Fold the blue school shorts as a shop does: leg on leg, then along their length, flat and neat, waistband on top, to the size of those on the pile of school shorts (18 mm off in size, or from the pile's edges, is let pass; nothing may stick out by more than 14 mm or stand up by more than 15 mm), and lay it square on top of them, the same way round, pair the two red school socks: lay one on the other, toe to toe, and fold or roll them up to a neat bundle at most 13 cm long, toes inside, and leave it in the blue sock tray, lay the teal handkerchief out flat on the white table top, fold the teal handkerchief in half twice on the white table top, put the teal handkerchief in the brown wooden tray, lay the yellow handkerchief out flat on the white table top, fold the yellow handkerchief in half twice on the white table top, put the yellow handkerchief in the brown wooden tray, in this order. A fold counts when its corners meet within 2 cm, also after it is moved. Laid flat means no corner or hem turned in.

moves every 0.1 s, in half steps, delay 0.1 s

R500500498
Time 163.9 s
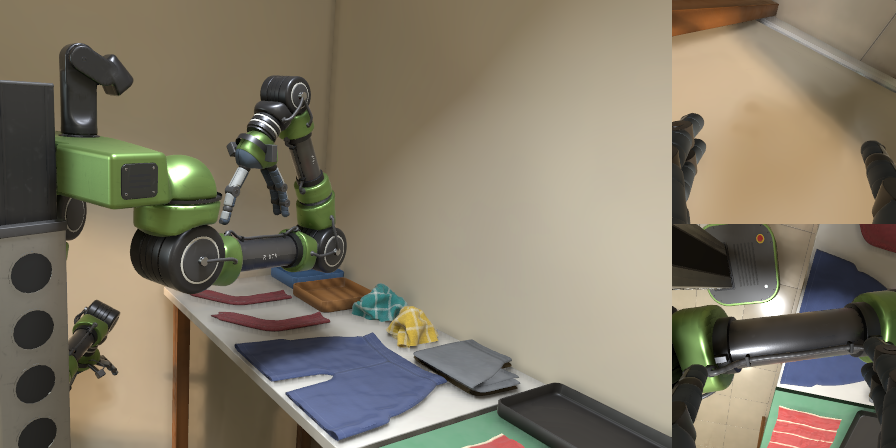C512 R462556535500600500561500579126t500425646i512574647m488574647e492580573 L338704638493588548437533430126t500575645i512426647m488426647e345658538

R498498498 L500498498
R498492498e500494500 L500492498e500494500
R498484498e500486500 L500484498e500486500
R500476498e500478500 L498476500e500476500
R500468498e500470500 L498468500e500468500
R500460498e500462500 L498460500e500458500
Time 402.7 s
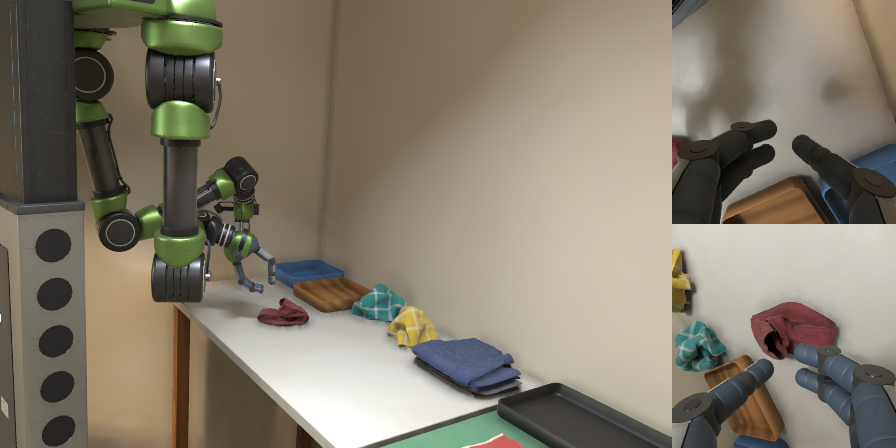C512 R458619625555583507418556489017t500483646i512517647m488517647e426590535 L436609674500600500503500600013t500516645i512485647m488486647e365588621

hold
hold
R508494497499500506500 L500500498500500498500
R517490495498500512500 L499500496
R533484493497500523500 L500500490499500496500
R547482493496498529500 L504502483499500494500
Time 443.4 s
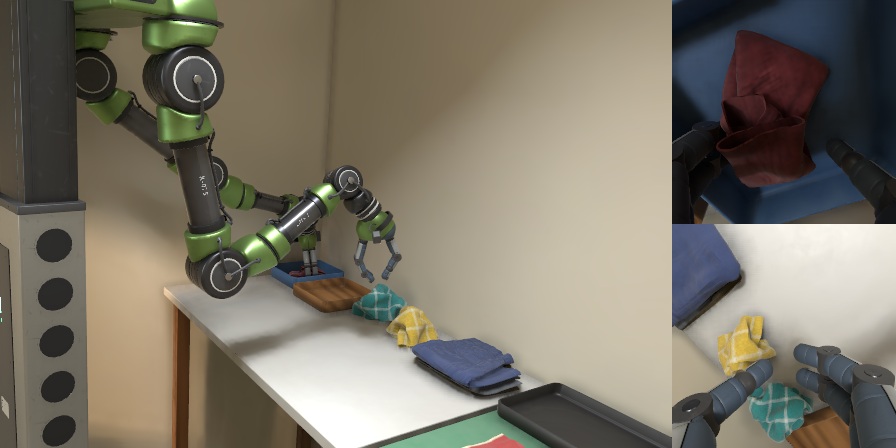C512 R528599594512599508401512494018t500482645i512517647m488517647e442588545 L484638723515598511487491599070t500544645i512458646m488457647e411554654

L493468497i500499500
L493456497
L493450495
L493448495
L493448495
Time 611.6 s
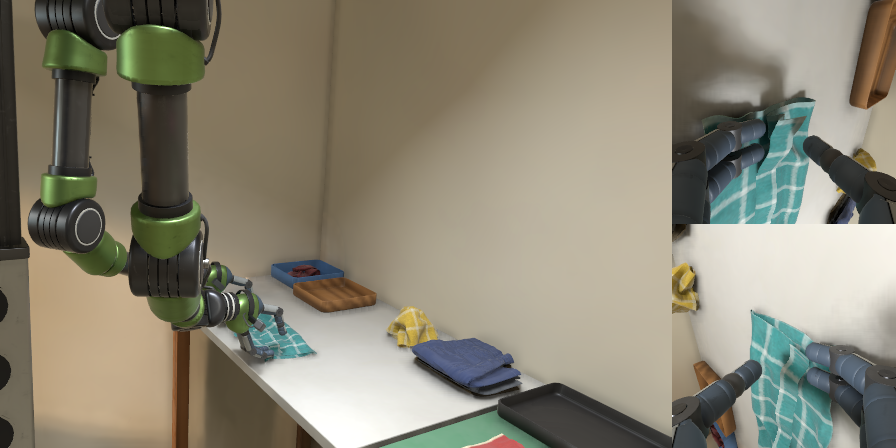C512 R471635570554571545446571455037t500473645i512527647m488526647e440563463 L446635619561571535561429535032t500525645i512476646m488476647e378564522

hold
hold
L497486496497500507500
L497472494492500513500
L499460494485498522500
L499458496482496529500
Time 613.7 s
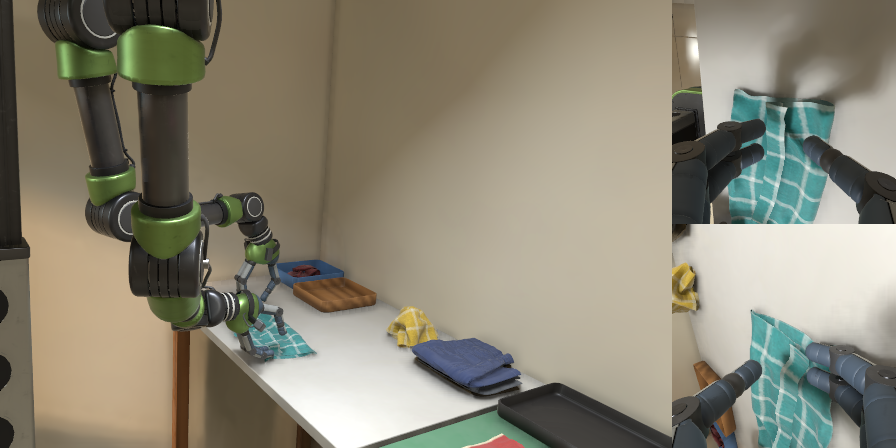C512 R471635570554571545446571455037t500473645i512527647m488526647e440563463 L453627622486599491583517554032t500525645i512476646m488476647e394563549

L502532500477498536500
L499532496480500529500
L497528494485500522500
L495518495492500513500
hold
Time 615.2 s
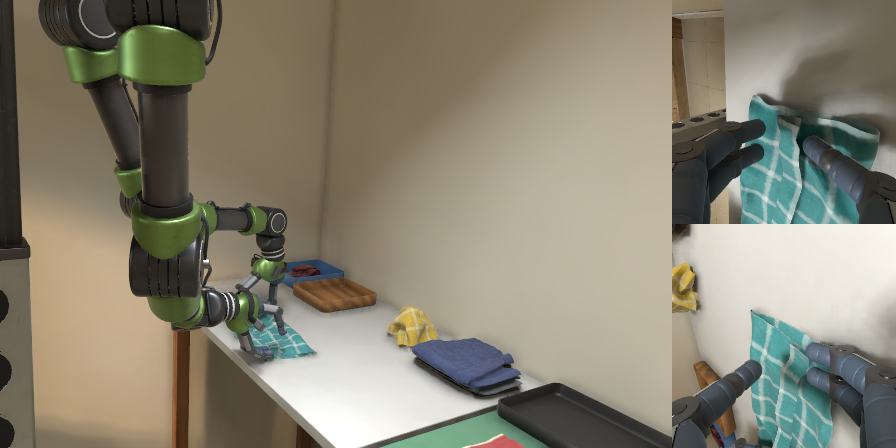C512 R471635570554571545446571455037t500473645i512527647m488526647e440563463 L449636620461588474573547549032t500525645i512476646m488476647e405558561

L475498484
L475498484
L475498484
L475498484
L475498484
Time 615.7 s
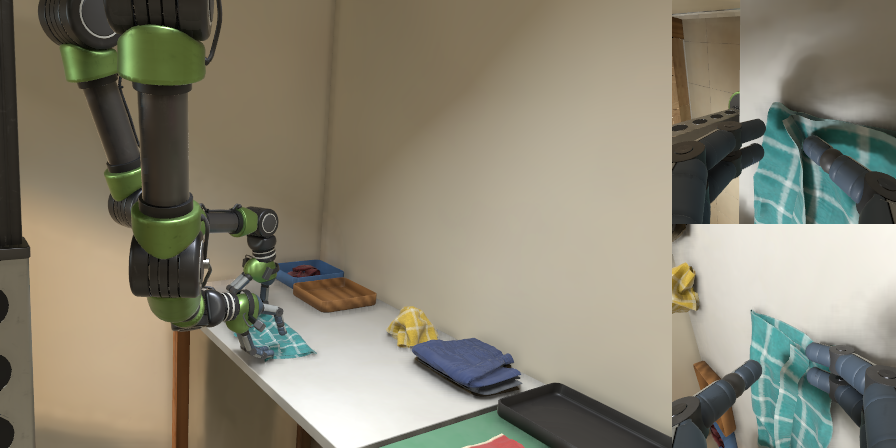C512 R471635570554571545446571455037t500473645i512527647m488526647e440563463 L444636617461588474573547549032t500525645i512476646m488476647e400560557

L475498484
L475498484
L480498485
L484498488
hold
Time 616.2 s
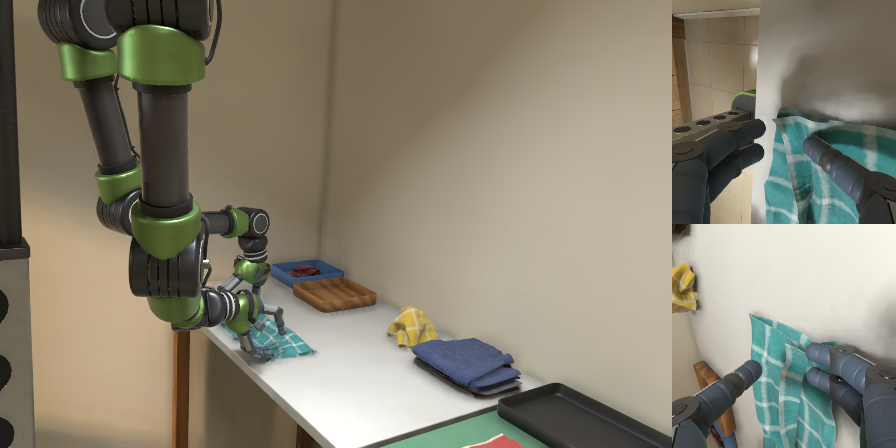C512 R471635570554571545446571455037t500473645i512527647m488526647e440563463 L439636614461588474573547549032t500525645i512476646m488476647e396562553

hold
hold
L495498495
L489496494
L482496491
L478498489
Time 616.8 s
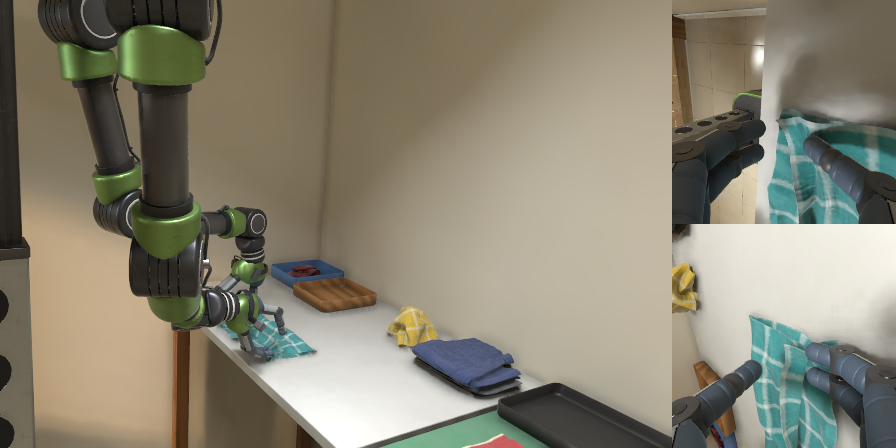C512 R471635570554571545446571455037t500473645i512527647m488526647e440563463 L437636613461588474573547549032t500525645i512476646m488476647e395563551

L478504489
L481510493
L487514494
L493516495
L497510496
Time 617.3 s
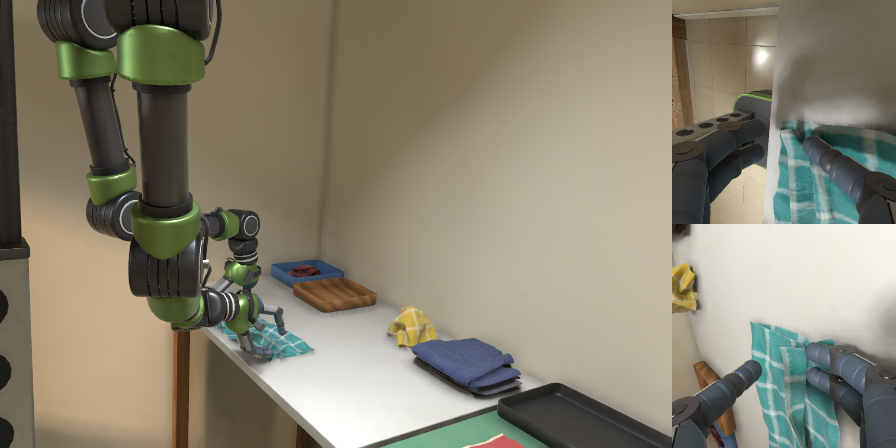C512 R471635569554571545446571455037t500473645i512527647m488526647e440563463 L434638612461588474573547549031t500525645i512476646m488476647e393563549

hold
Lt500502501
Lt500503501
hold
Lt500504501
R495498495497500505500 Lt500504502
R491496491493502509500
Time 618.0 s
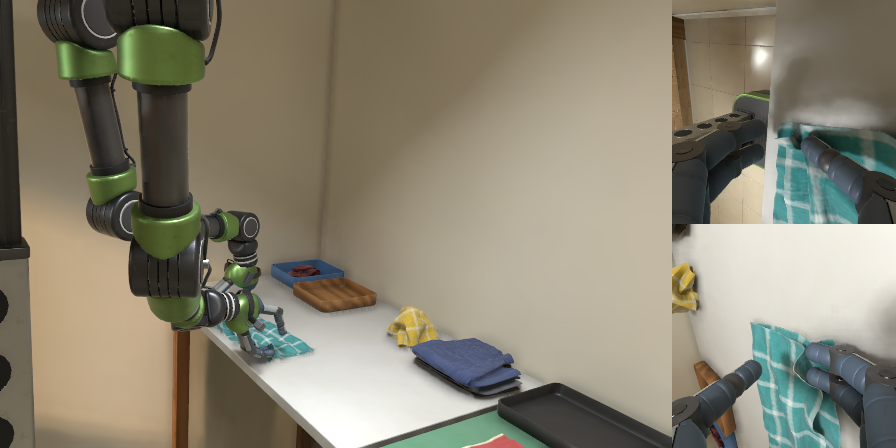C512 R471635569554571545446571455037t500473645i512527647m488526647e440563463 L434638612461588474573547549030t500523645i512476646m488476647e393563549

R484496486486502516500 Lt500505502
R481496485483504521500
R484496488480502525500 Lt500506501
R491498491480504525500
R495500495480502525500 Lt500506501
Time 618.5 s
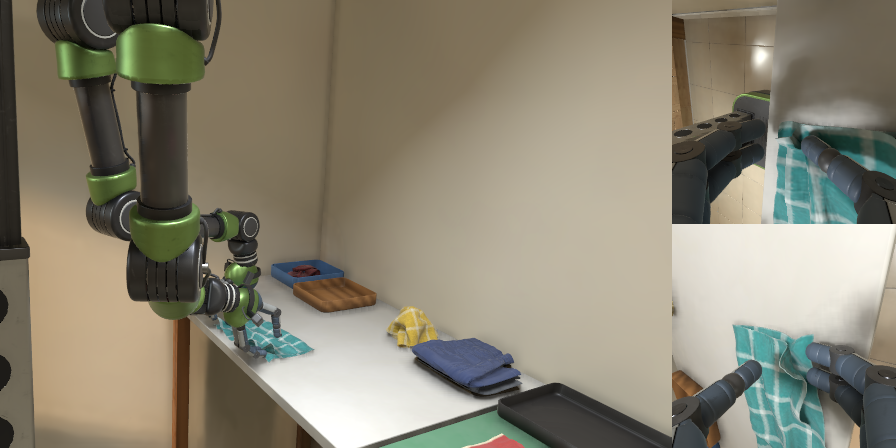C512 R467635567545582536436557449037t500473645i512527647m488526647e441563460 L434638612461589474574547549030t500523645i512476646m488476647e393563549

R497502496480502525500 Lt500506501
R499502496480502527500
R499502496480504527500 Lt500507501
R497502496480502527500
R497502496480502525500 Lt500507502
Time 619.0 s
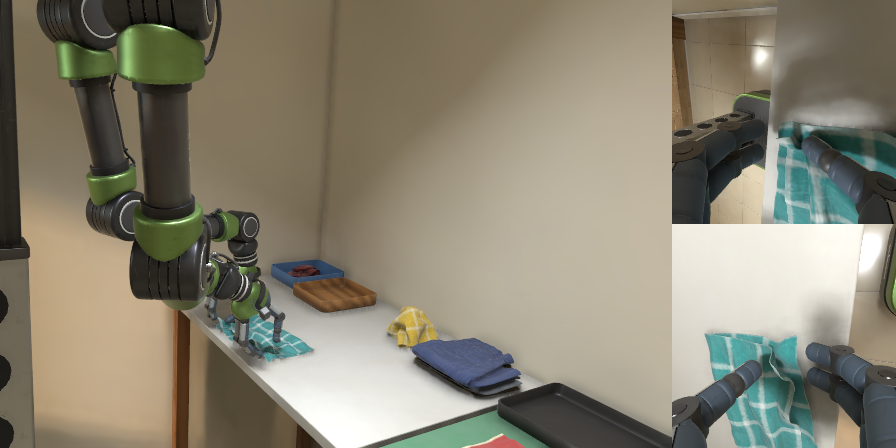C512 R467636566528593522426535443037t500473645i512527647m488526647e442563461 L434638612461588474573547549031t500524645i512476646m488476647e393563549

R495502497482502525500
R495502495482504525500 Lt500507502
R493502495480506527500
R493500495480506527500 Lt500508502
R493500493480506527500
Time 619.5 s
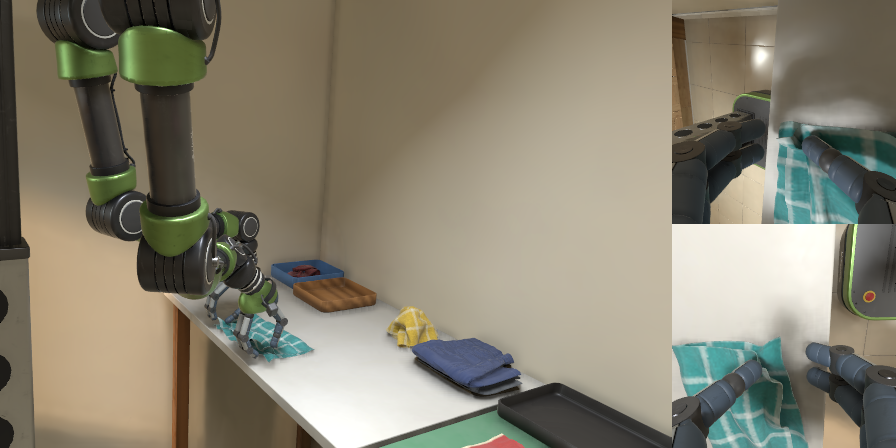C512 R465636565510599507419512442037t500473645i512527647m488526647e444562466 L433638612461588474573547549031t500524645i512476646m488476647e392563549

R493502493482504527500
R491506495484504525500
R493512495485504520500
R495516497490502514500 Lt500508502
R497518496493502509500
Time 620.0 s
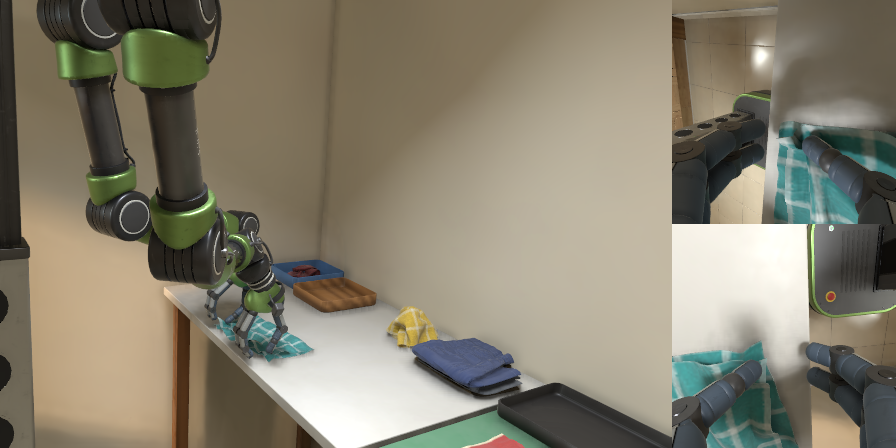C512 R463638564491599494417490445037t500473645i512527647m488526647e446560473 L433638612461588474573547549031t500524645i512476646m488476647e392563549

Lt500509502
R499508496
R500502498
hold
hold
R500488498 L500492498
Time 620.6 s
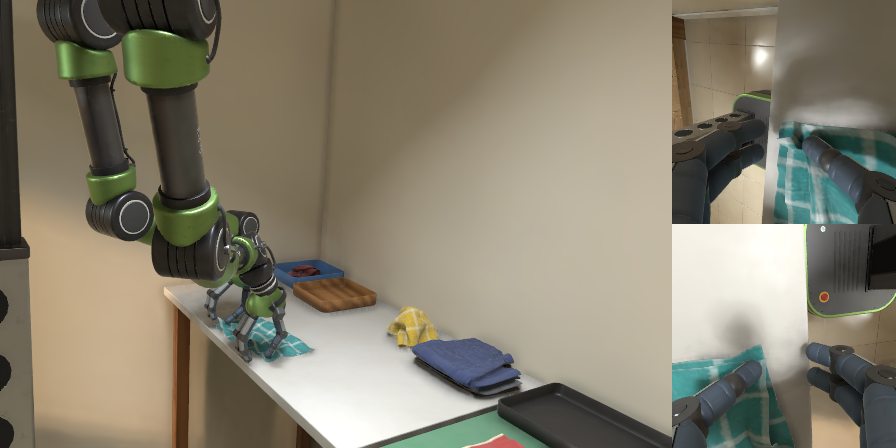C512 R463640564489599493417486445037t500473645i512527647m488526647e447559475 L433638612461588474573547549031t500524646i512476646m488476647e392563549

R500476498 L500478498t500509501
R500458498 L502462500502502498500
R500448498502502498500 L504450501503506495500
R502450498503508495500 L509450503506512489500t500496499
R504458501505512491500 L511458506508518485500t500493499
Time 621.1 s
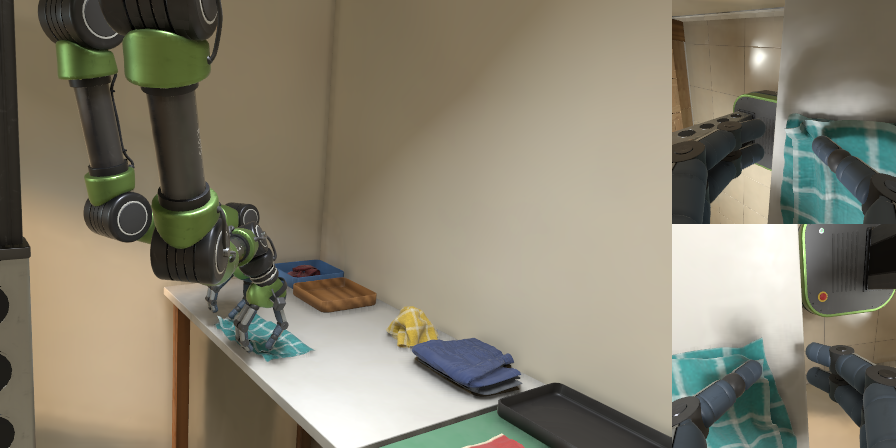C512 R463633564489599493417487446037t500473645i512527647m488526647e446560474 L434632612462589476575545548040t500533647i512476646m488476647e392564548

R511464506506514489500 L514466510509522480500t500493499
R516466510506514489500 L519470515511522478500
R522466513506516489500 L523470521511522478500
R524466514506516489500 L526470522511522478500
R522468513505514491500 L523472519509520480500
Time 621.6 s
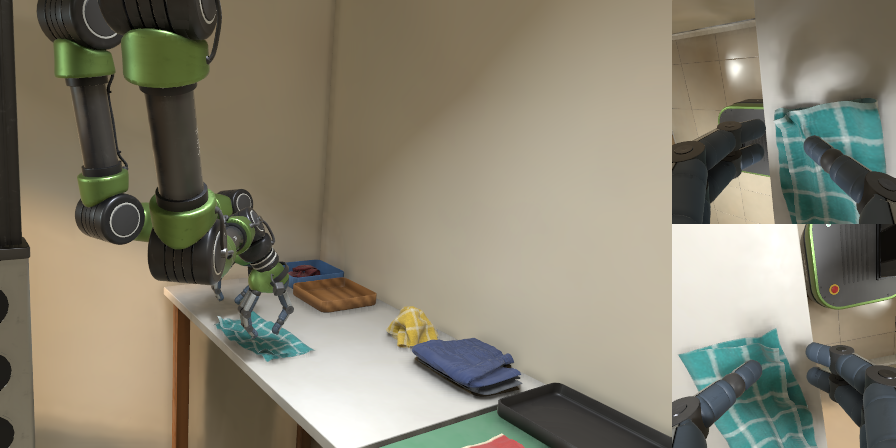C512 R466626566496600498411496455037t500473645i512527647m488526647e446560473 L438625616473596488588530538032t500525645i512476646m488476647e389564545

R516474510503510493500 L518478513508516485500
R509484505 L511486506
R504492499 L505492503
hold
hold
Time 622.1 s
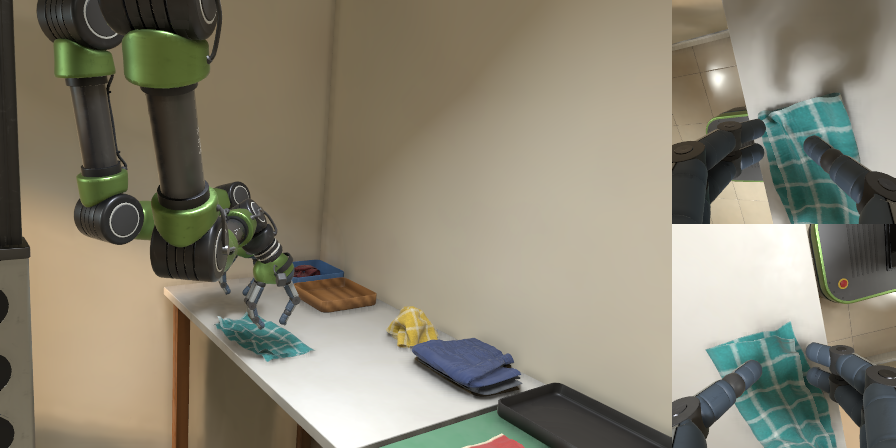C512 R469622568500600500409500460037t500473645i512527647m488526647e446559475 L441622619480598494593521531032t500525645i512476646m488476647e389564544

hold
R500506500502498500500t500504501i500495500m500495500 L497504494502494498500
R503512504502494500500 L497512490503488495500t500495499i500503499m500504499
R503520508500488500500t500502499i500497499m500497499 L492520485505480491500t500497500i500502500m500502500
R505524509500484500500t500509497i500492498m500492498 L491526483506476489500t500494498i500505499m500505499
R505528509500482500500t500501500i500499500m500499500 L489528481508472487500t500500501i500501500m500500501
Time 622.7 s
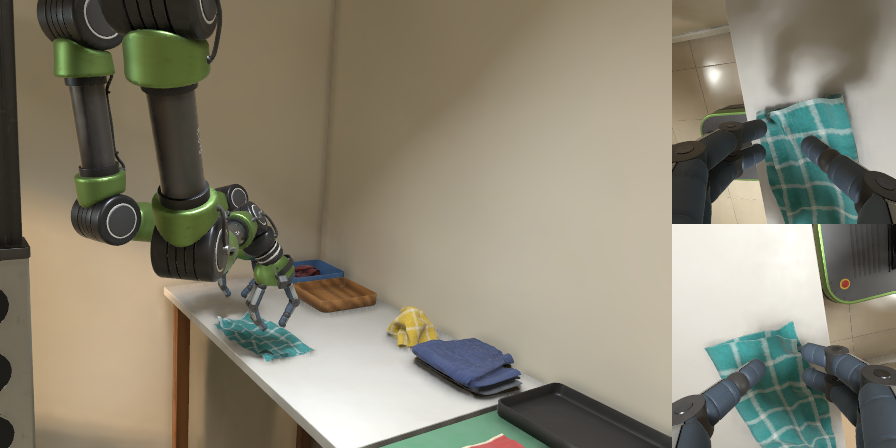C512 R470624569500600500410500457029t500476646i512522647m488522647e446559475 L441624618483598494591518537027t500522645i512478646m488478646e387565542

R505530509502482500500 L491528481510470484500t500501501
R505528509502482500500 L491528483510470484500i500499501
R503528508500482500500 L492528485510470486500t500501500
R503528506500482500500m500501500 L494528487508470487500
R500530502500484500500 L494530489506474489500
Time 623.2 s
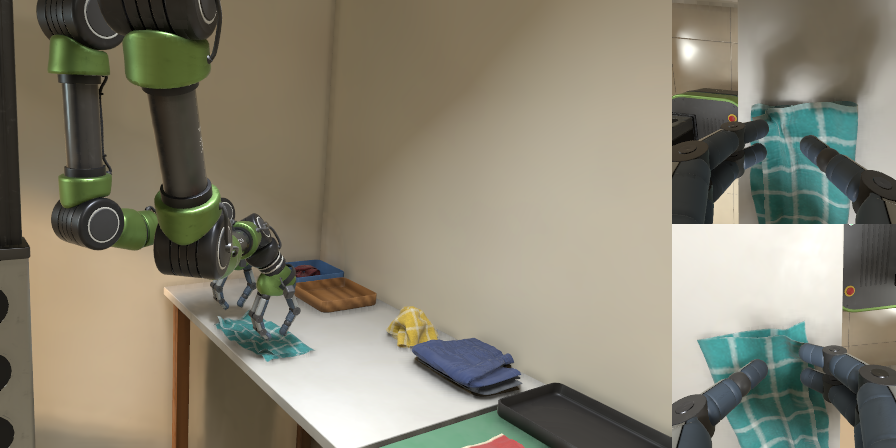C512 R471630571500600500416500445027t500477646i512521647m488521647e447558477 L439630615494600497582506557027t500522646i512479647m488478647e382565534

R500538498502488500500 L496538488505482491500
R497544496 L497546490
R497544494 L497544492
R495534495500500500500 L497534494
R497520496 L499518496
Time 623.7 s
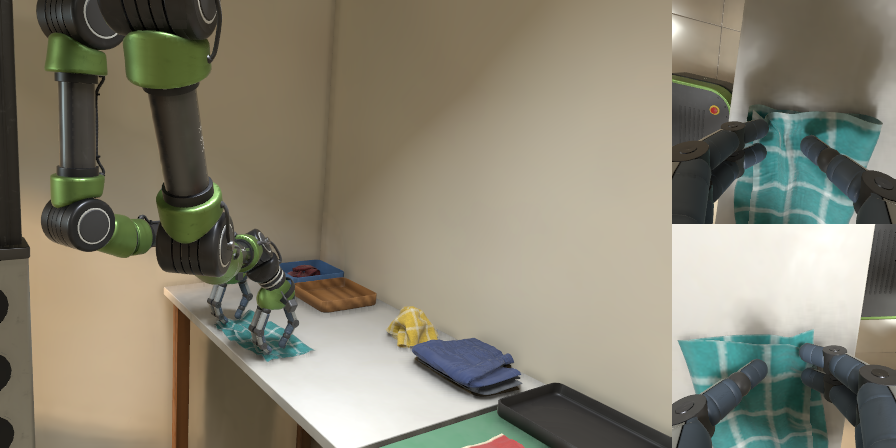C512 R471638571500600500421500439027t500477646i512521647m488521647e447558478 L439639613500600500575500567027t500523645i512479647m488478647e379565530

L500508498
hold
hold
hold
Ri500501500 Li500499500
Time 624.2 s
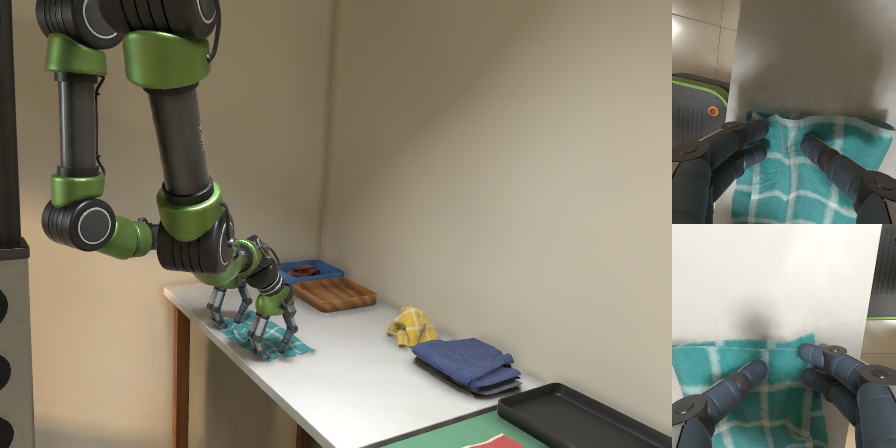C512 R470641571500600500421500439027t500477646i512521646m488521646e447557479 L439641613500600500575500566027t500523645i512479647m488479647e380565531

R501500496 Lm500500499
R505500491
R506500489
R506500489
R506500489i500501501m500501501 Lm500500501
R508500489
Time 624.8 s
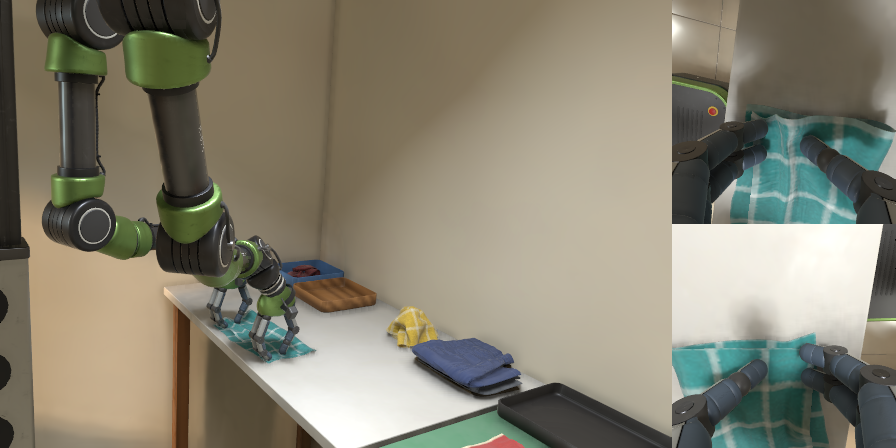C512 R471641570500600500421500439027t500477646i512521646m488521646e448558478 L439641613500600500575500566027t500522645i512478646m488479646e380565531

R508500487
R506502489
R505502491 Li500500501
Lt500501501
hold
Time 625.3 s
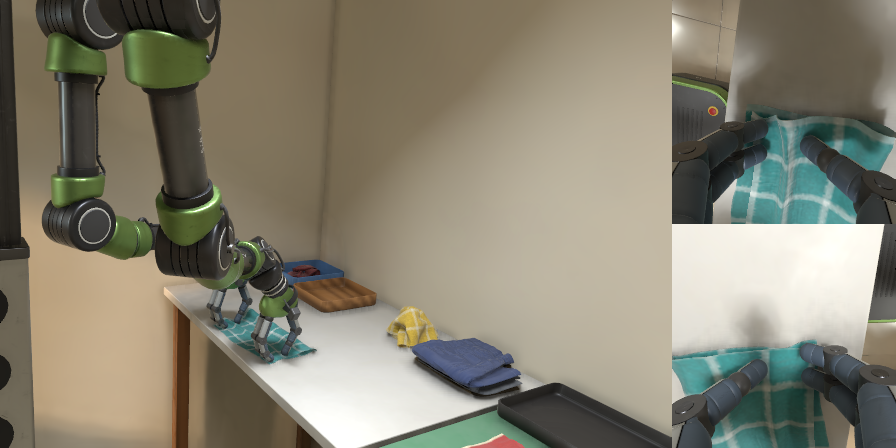C512 R473641568500600500421500439027t500477646i512522647m488522647e448559476 L439641613500600500575500566027t500522645i512479646m488479646e380565531

hold
Lt500501500
Lm500499500
Rt500505500i500495500m500495500 Lt500496500i500504500m500504500
R502502498m500494500 L502502500t500495500i500505500m500505500
R504502499t500505500i500494500m500494500 L504502501t500495500i500505500
R507502503t500506500i500494500m500494500 L505502503t500495500i500505500m500505500
R507502503i500495500m500494500 L505502505t500495500i500505500m500505500
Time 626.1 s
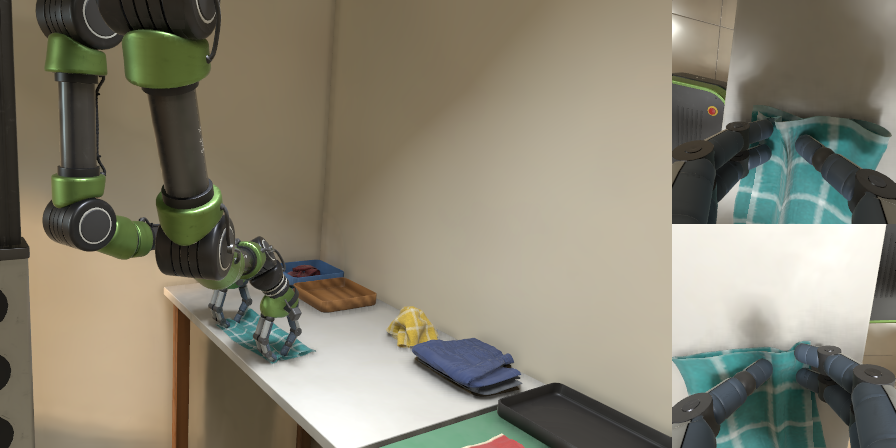C512 R473641568500600500421500439017t500482646i512516647m488517647e448559476 L439641613500600500575500567018t500518646i512483646m488483646e380565531

R509502505t500506500i500494500m500494500 L505502505t500495500i500505500m500505500
R509502503t500506500i500494500m500493500 L507502505t500495500i500505500m500505500
R509502503t500505500i500494500m500493500 L507502503t500495500i500505500m500505500
R507502503t500506500i500494500m500493499 L505502503t500495500i500505500m500505500
Rt500506500i500494500m500493499 L502502502t500495500i500505500m500505500
